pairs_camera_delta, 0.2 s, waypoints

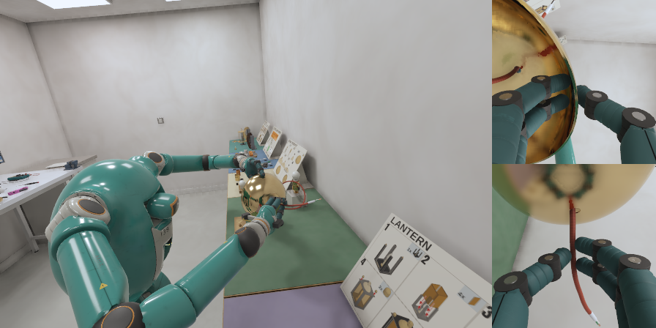R 120 142 753, 51 -24 82, -10 -97 -22, 3, tips 0 -11 147, 12 9 148, -12 9 148. L 62 44 822, 37 25 -90, -10 -95 -30, 1, tips 0 7 144, 12 -11 146, -12 -12 146. Base. Camera 643, -10 -95 -30

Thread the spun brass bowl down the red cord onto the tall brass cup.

R: position x=+0 y=+0 z=+0 rotation rx=+0.1 ry=+0.0 rz=+0.1 grip=-3 thumb thumb_x=+0 thumb_y=+4 thumb_z=-2 index index_x=+0 index_y=-4 index_z=-2 middle middle_x=+0 middle_y=-6 middle_z=-2 | L: position x=+0 y=-1 z=+0 rotation rx=-0.1 ry=+0.0 rz=-0.1 grip=-1 thumb thumb_x=+0 thumb_y=-7 thumb_z=-3 index index_x=+0 index_y=+6 index_z=-2 middle middle_x=+0 middle_y=+6 middle_z=-2
